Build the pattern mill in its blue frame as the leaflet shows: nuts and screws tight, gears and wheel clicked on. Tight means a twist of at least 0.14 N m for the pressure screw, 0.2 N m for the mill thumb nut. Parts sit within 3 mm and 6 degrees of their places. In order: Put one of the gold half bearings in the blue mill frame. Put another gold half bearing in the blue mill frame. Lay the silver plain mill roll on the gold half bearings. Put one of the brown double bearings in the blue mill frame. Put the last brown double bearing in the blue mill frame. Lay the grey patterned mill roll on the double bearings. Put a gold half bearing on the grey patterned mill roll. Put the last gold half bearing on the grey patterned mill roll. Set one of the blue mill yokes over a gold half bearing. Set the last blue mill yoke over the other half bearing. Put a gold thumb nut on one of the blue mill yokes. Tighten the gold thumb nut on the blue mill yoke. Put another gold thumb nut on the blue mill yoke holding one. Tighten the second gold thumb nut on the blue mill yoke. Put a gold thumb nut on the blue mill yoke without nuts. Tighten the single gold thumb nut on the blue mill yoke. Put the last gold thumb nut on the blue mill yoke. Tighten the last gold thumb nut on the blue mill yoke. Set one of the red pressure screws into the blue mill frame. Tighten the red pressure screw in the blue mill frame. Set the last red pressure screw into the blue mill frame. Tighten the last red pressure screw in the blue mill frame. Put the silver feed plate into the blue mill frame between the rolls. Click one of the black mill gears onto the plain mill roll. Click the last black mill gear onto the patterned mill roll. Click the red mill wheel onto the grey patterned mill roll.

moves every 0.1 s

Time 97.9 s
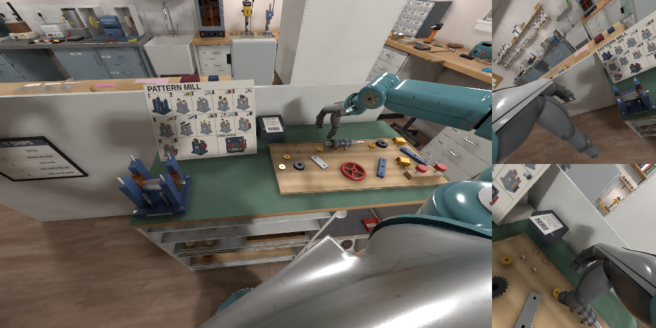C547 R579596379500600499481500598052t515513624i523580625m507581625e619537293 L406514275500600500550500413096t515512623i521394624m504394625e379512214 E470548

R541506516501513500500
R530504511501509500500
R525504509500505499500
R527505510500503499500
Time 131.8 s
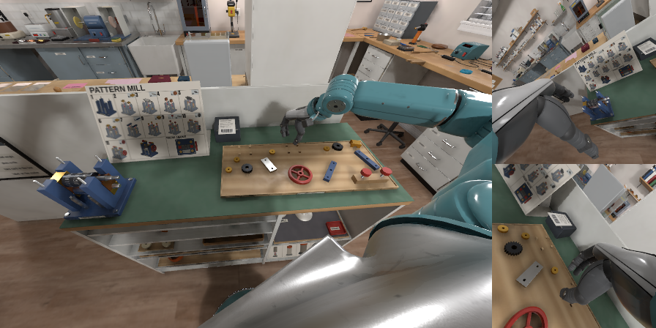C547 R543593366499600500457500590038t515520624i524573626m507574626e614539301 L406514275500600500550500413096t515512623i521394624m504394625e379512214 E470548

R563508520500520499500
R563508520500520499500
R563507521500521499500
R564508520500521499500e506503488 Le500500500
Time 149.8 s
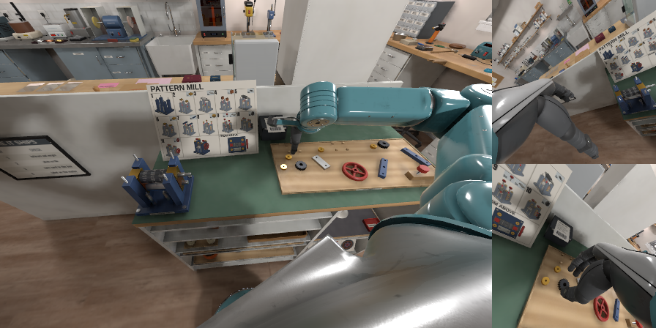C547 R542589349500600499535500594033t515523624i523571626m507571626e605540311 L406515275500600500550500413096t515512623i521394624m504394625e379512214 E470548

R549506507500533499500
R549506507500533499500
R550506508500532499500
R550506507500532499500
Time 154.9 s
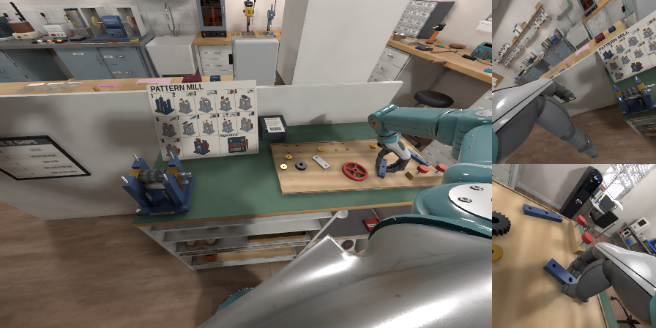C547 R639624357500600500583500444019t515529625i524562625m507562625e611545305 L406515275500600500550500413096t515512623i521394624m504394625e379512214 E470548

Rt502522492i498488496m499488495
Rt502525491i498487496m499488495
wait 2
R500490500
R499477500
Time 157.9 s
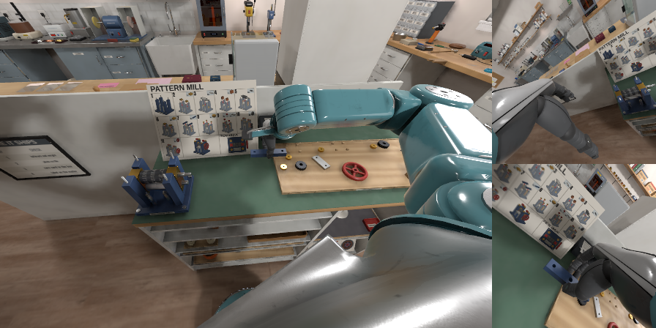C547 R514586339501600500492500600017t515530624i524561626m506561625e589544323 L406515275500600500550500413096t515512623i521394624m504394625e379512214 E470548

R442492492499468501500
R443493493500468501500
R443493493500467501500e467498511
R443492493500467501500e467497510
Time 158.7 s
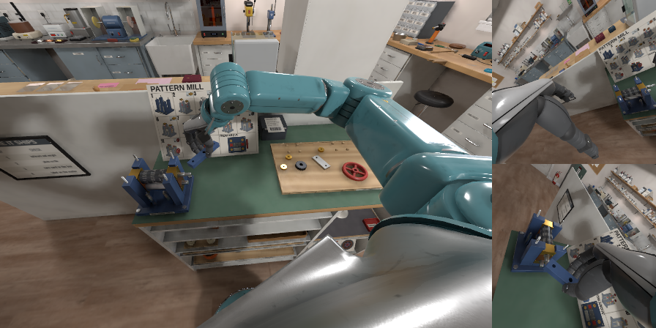C548 R466581333501600500414500552017t515530624i524561625m506561625e558544332 L406515275500600500550500413096t515512623i521394624m504394625e379512213 E470548

R442497493500468501500
R444498493500469501500
R452499494500473501500
R462499495500479501500
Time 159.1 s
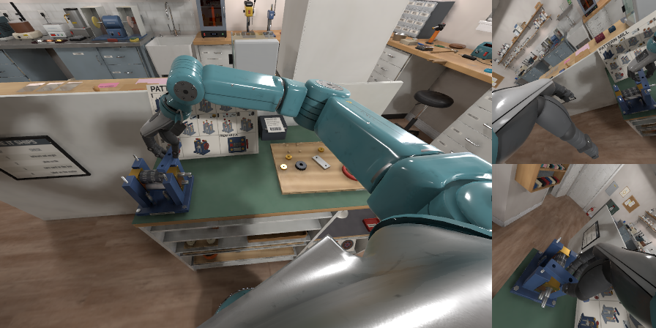C547 R443580329501600500400501510017t515530625i524561625m506561625e538545331 L406515275500600500550500413096t515512623i521394624m504394625e379512214 E470548

R474499497500485501500
R483499498500490501500
R489499499500495501500
R489499499500497500500
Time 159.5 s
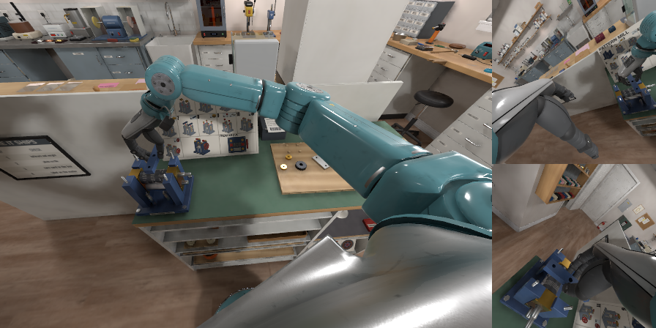C547 R435580328500600500400500493017t515530625i524561625m506561625e529545329 L406515275500600500550500413096t515512623i521394624m504394625e379512214 E470548

R473500497e473494490
R456500494e457492482
R456501493e457495479
R469502495e469497483
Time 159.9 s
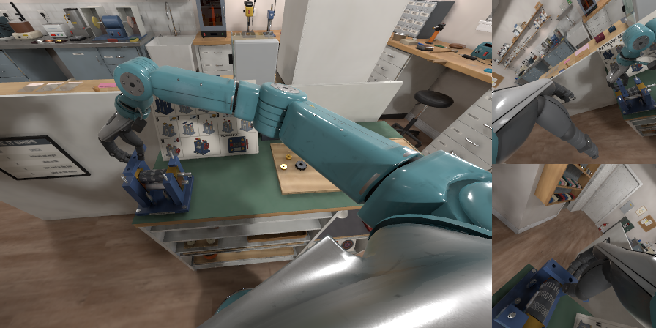C547 R421580326500600500400500491017t515530625i524561625m506561625e515543323 L406515275500600500550500413096t515512623i521394624m504394625e379512214 E470548

R482502498e482499488
R490503499e490500493
R495502500e496500497
hold
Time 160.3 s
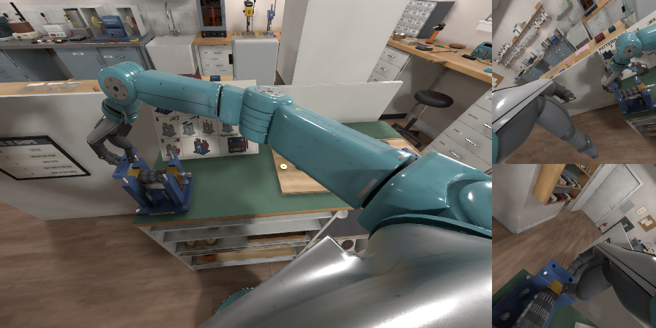C547 R415582326500600500400500492017t515530625i524561625m506561625e509543319 L406515275500600500550500413096t515512623i521394624m504394625e379512214 E470548

R500499500
hold
hold
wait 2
R500500500t504525491m500490496
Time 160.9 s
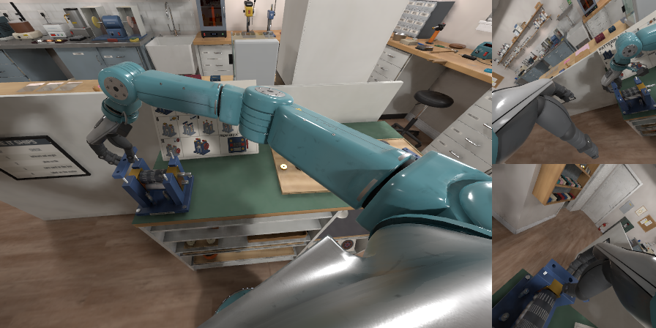C547 R415581326500600500400500492017t515530625i524561625m506561625e509543319 L406515275500600500550500413096t515512623i521394624m504394625e379512214 E470548

R499502500499501500500
R499504500
R499505500
R500505500
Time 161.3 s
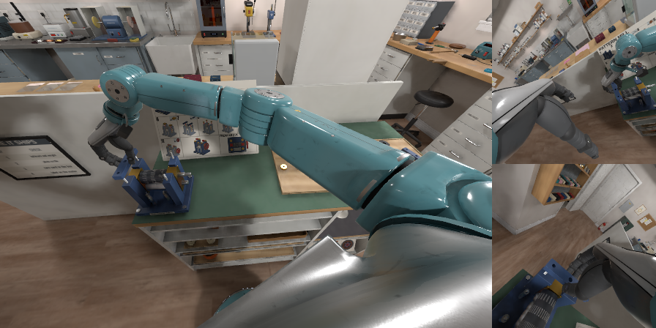C547 R415583326500600499400500493017t515530624i524561625m507561625e509544319 L406515275500600500550500413096t515512623i521394624m504394625e379512214 E470548

R500505500
R500504500
R500504500
R500505499
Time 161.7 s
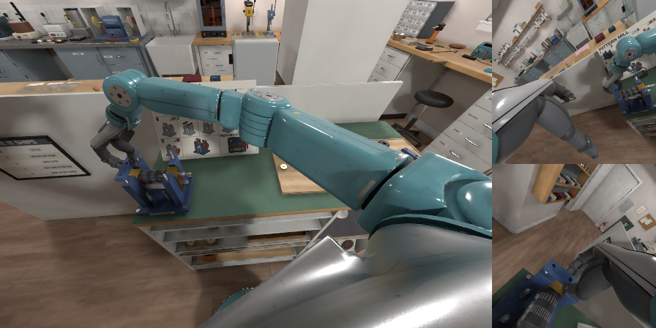C547 R415585326500600499400500493017t515530624i524561625m507561625e509545319 L406515275500600500550500413096t515512623i521394624m504394625e379512214 E470548

R500505499
R500504500
R500504500
R500505500
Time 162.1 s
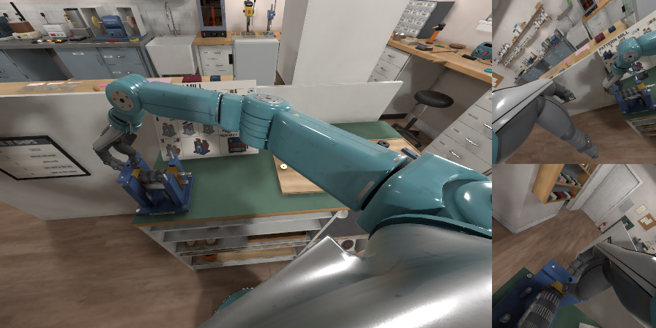C547 R415587326500600499400500493017t515530624i524561625m507561625e509546319 L406515275500600500550500413096t515512623i521394624m504394625e379512214 E470548

R500505500
R500505500
R500505500
hold
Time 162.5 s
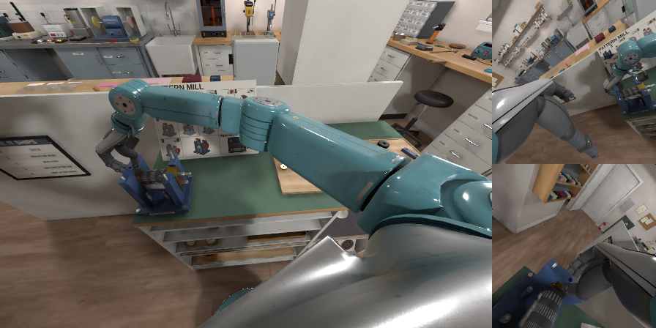C547 R415590326500600499400500493017t515530624i524561625m507561625e509548319 L406515275500600500550500413096t515512623i521394624m504394625e379512214 E470548

R500501500
hold
hold
R500499500
hold
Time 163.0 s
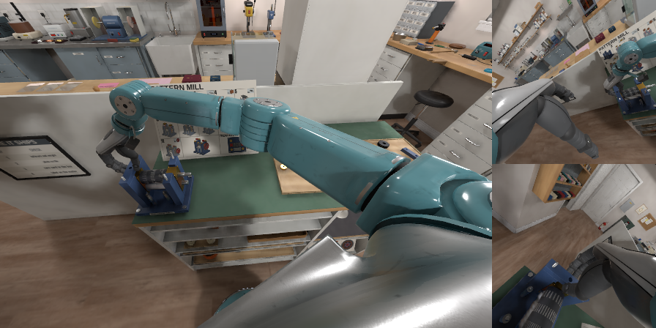C547 R415590326500600499400500493017t515530624i524561625m507561625e509548319 L406515275500600500550500413096t515512623i521394624m504394625e379512214 E470548

hold
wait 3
R500500500t502515496i498492497m499494498
Rt500503500i500499500m500499500
Rt500499500i500501500m500501500
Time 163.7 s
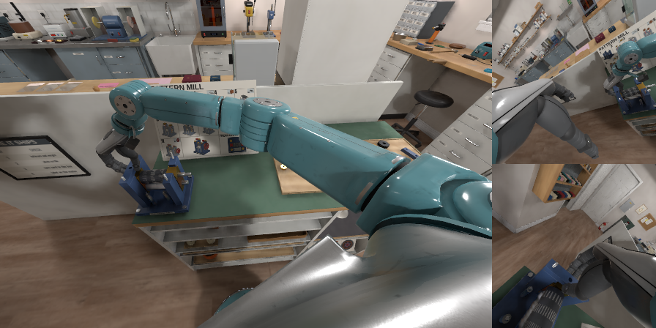C547 R414590326500600499400500493019t515528625i524562626m507562626e509548319 L406515275500600500550500413096t515512623i521394624m504394625e379512214 E470548

Rt500499500i500501500m500502500
Rt500499500i500502500m500502500
Rt500498500i500502500m500502500
Rt500495500i500506500m500505500
Rt500496500
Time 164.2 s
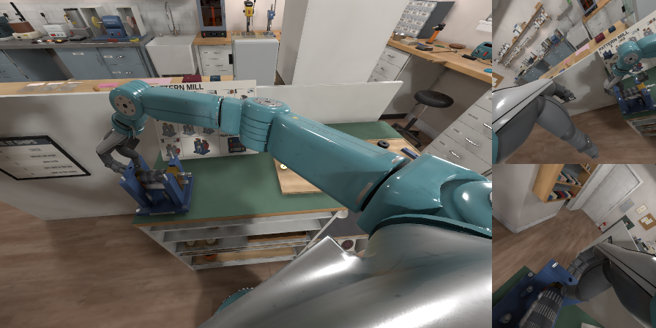C547 R415590326500600499400500493028t515524625i524567626m507567626e509548319 L406515275500600500550500413096t515512623i521394624m504394625e379512214 E470548

Rt500499500
hold
hold
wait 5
R500490500
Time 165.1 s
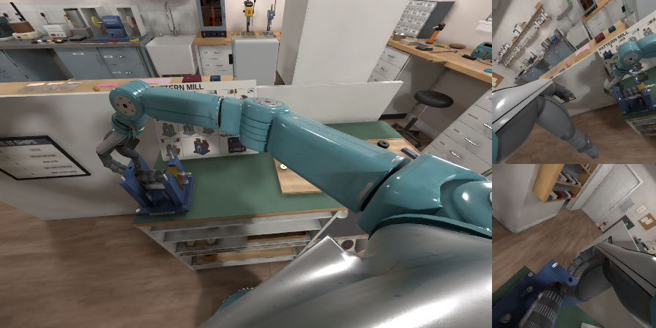C547 R415590326500600499400500493030t515524625i524569626m507569626e509548319 L406515275500600500550500413096t515512623i521394624m504394625e379512214 E470548

R500480500
R500474499
R500477499
R500485500
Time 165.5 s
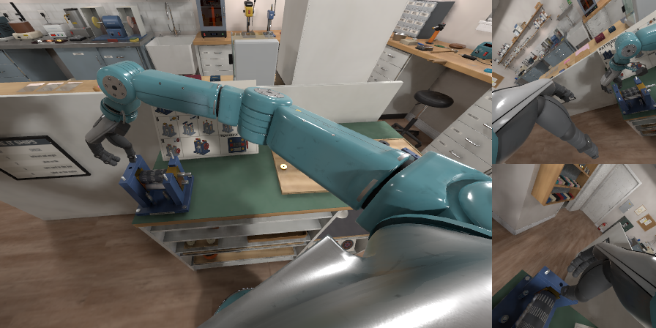C547 R415580326500600499400500493030t515524625i524569626m507569626e508543319 L406515275500600500550500413096t515512623i521394624m504394625e379512214 E470548

hold
hold
hold
B498496500
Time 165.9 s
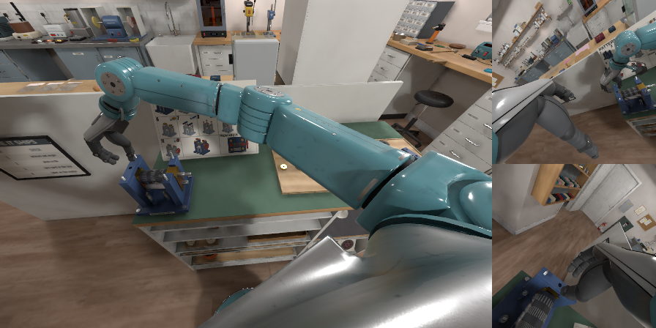C547 R415580326500600499400500493030t515524625i524569626m507569626e508543319 L406515275500600500550500413096t515512623i521394624m504394625e379512214 E470548

B492485500
B484472499
B480465499
B481466499
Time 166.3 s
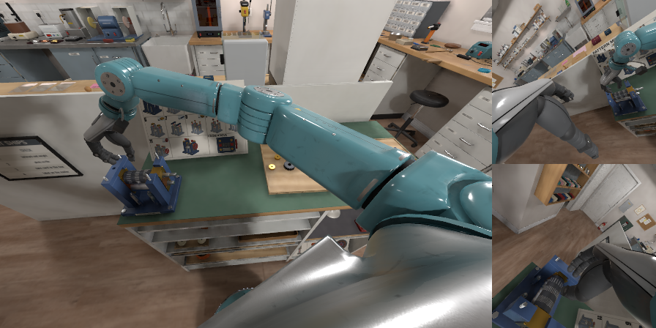C547 R414579326500600499400500493030t515524625i524569626m507569626e505543319 L406514275500600500550500413096t515512623i521394624m504394625e376513214 E470548

B486476500
hold
hold
hold
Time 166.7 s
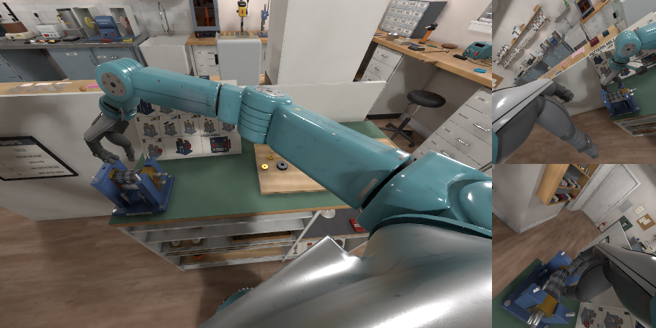C547 R415580326500600499400500493030t515524625i524569626m507569626e509543319 L406515275500600500550500413096t515512623i521394624m504394625e379512214 E470548

hold
hold
hold
hold
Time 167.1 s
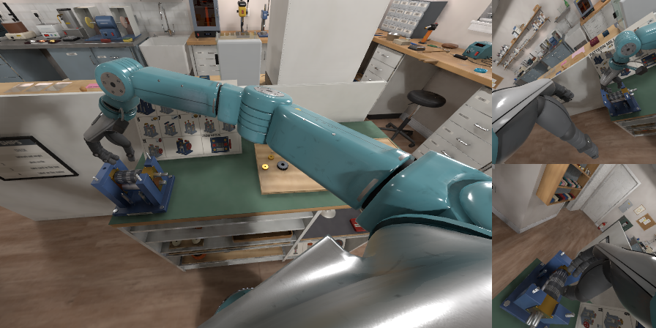C547 R415580326500600499400500493030t515524625i524569626m507569626e508543319 L406515275500600500550500413096t515512623i521394624m504394625e379512214 E470548

hold
hold
R502485500t500501500i500499500
R507472501t500499500i500501500m500502500
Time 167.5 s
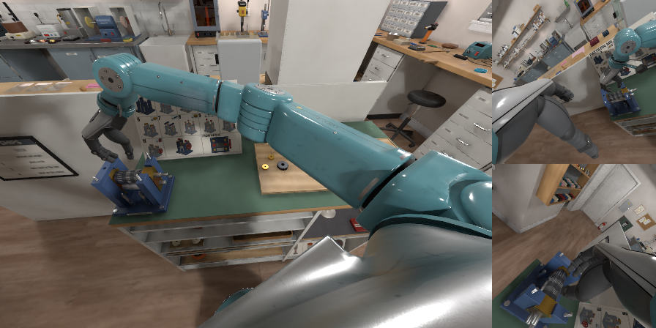C548 R415576326500600499400500493029t515524625i524569626m507569626e508542319 L406515275500600500550500413096t515512623i521394624m504394625e379512213 E470548

R527473505
R549484510500501500500
R564496513500507500500e564505530
R567503513499513500500e570504525
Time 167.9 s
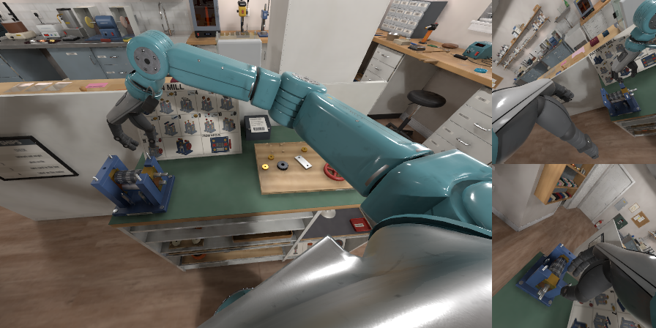C548 R435570330499600500400499499032t515523625i524570626m507571626e525540328 L406515275500600500550500413096t515512623i521394624m504394625e379512213 E470548

R568507512499519499500e570505517
R567508512499524499500
R567509512499526499500
R568510512499527499500
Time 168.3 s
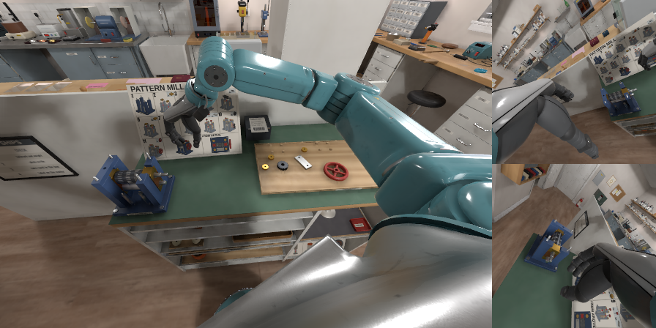C547 R463573335499600500405499532032t515523625i524570626m507571626e554543333 L406515275500600500550500413096t515512623i521394624m504394625e379512213 E470548

R568510512499527499500
R567510512499526499500
R567510512500526499500e558497482
R567510513500526499500
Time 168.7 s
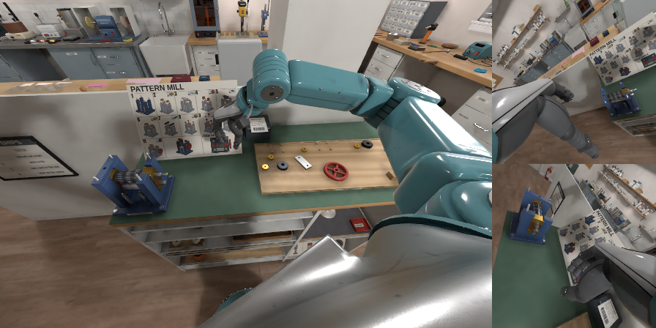C547 R491578340499600500424499565032t515523625i524570626m507571626e580543328 L406515275500600500550500413096t515512623i521394624m504394625e379513213 E470548

R567509513499527499500
R567509512499526499500
R566509512500526499500
R566509512500526499500
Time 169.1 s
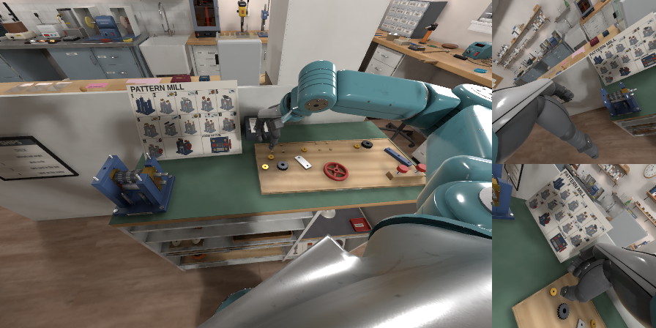C547 R519581345499600500454500589032t515523625i524570626m507571626e601542315 L406515275500600500550500413096t515512623i521394624m504394625e379513213 E470548

R566509512500526499500
R566509513500526499500
R566509513500526499500
R566509512500526499500
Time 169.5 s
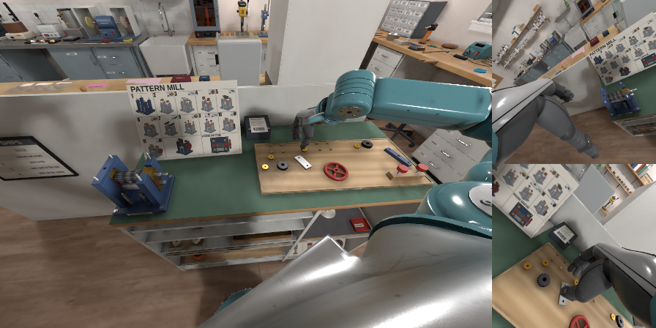C547 R547585351499600500491500600032t515523625i524570626m507571626e616537298 L406515275500600500550500413096t515512623i521394624m504394625e379513214 E470548

R566509512500526500500e518490465
R566509512500526500500e515494468
R566508513500526499500
R566508513500526499500
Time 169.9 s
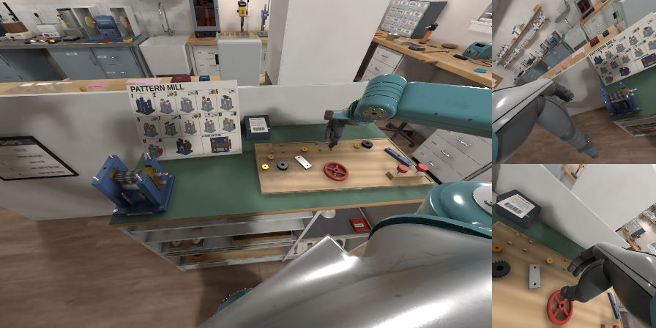C547 R575589356499600500528500596032t515523625i524570626m507571626e623533284 L406515275500600500550500413096t515512623i521394624m504394625e379512214 E470548

R566509512500526499500
R566509512500526499500
R566509513500526499500
R567509513500526499500e501503498
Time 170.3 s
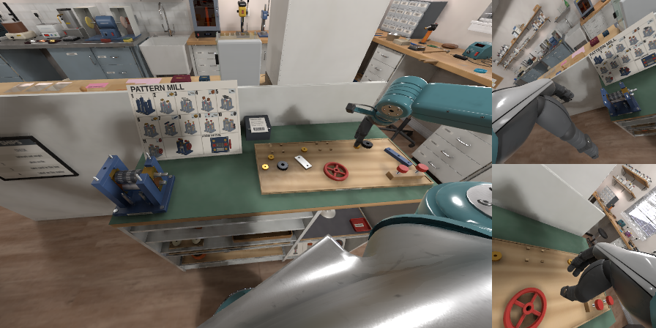C547 R603593361500600499562501579032t515523625i524570626m507571626e624531279 L406515275500600500550500413096t515512623i521394624m504394625e379513214 E470548

R566509513501526499500
R565509512501526499500
R561508512500524499500
R554507511500521499500
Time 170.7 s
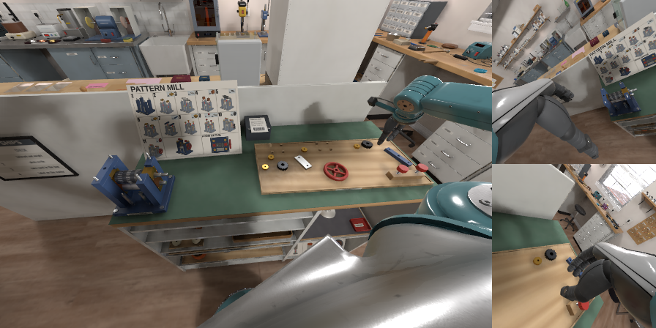C547 R630596366500600500586501551032t515523625i524570626m507571626e624532282 L406515275500600500550500413096t515512623i521394624m504394625e379513214 E470548

R540506509500516499500
R527504506501511499500
R516502504501507500500
R514502503500504500500
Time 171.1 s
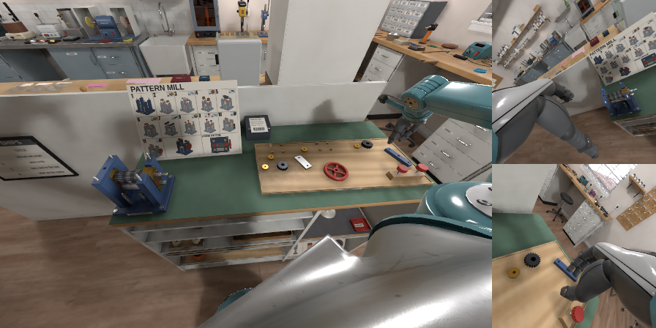C547 R641598368500600500593500538032t515523625i524570626m507571626e622534286 L406515275500600500550500413096t515512623i521394624m504394625e379513214 E470548

R530505506
R548510510
R552521510
R545530509
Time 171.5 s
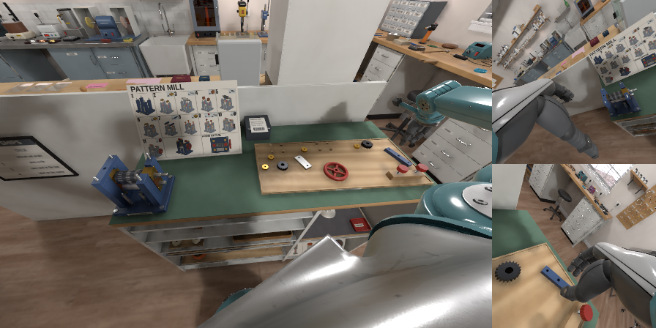C547 R659604371499600499593501537032t515523625i524570626m507571626e619536292 L406515275500600500550500413096t515512623i521394624m504394625e379513214 E470548

R529530506501500499500
R514525503
R505518501
R502512500
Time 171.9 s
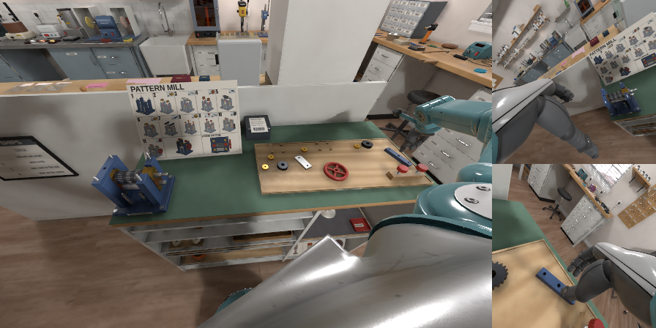C547 R665613373500600500593500537032t515523625i524570626m507571626e615541299 L406515275500600500550500413096t515512623i521394624m504394625e379513214 E470548

R500506500
hold
hold
R500500500
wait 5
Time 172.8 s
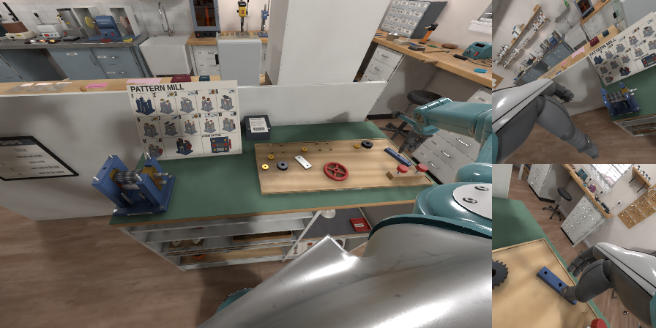C547 R665614373500600500593500537032t515523625i524570626m507571626e615541299 L406515275500600500550500413096t515512623i521394624m504394625e379513214 E470548

R499510500
R499519500500501500500
R499521500
R500517500
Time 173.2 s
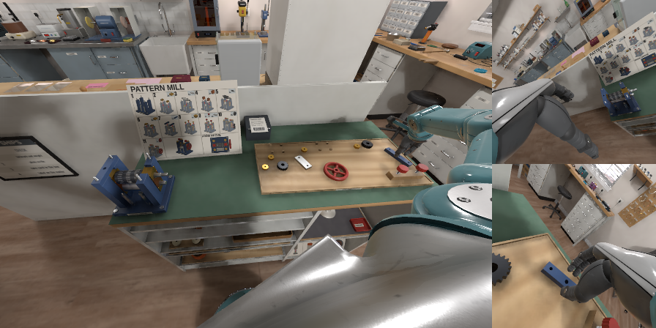C548 R664621373500600500593500536032t515523625i524570626m507571626e613544302 L406515275500600500550500413096t515512623i521394624m504394625e379513213 E470548

R500513500
R500509499
R500505500
hold
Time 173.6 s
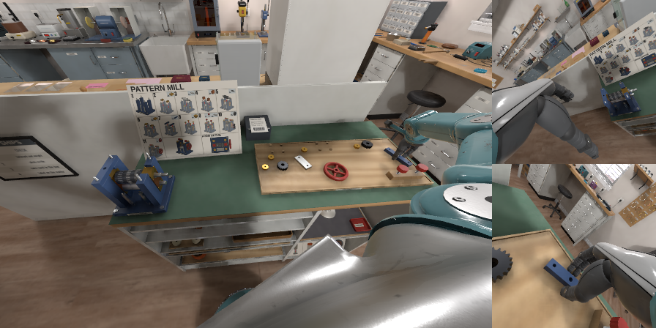C547 R665624373500600500593500536032t515523625i524570626m507571626e612546303 L406515275500600500550500413096t515512623i521394624m504394625e379513214 E470548

Rt500500499
hold
Rt501500499
Rt500505500i500494500m500494500
Rt500504501
Rt500504500i500493499m500494499
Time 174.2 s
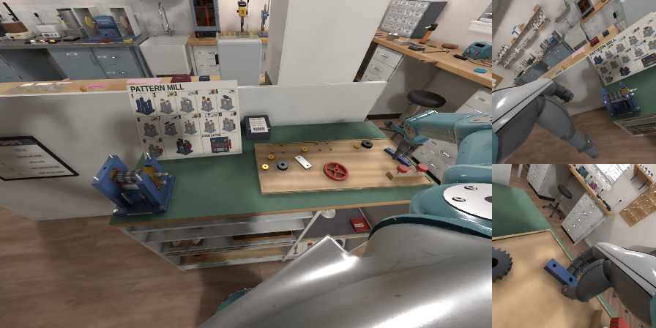C547 R665624373500600500593500536024t515527625i524565626m507566626e612546304 L406515275500600500550500413096t515512623i521394624m504394625e379513214 E470548

Rt500505500i500493500m500494500
Rt500505500i500497500m500494500
Rt500502500i499500500m500497500
Rt501508498i499495498m499497498
Rt502517494i498491497m499493496
Rt502524492i498488496m499489495
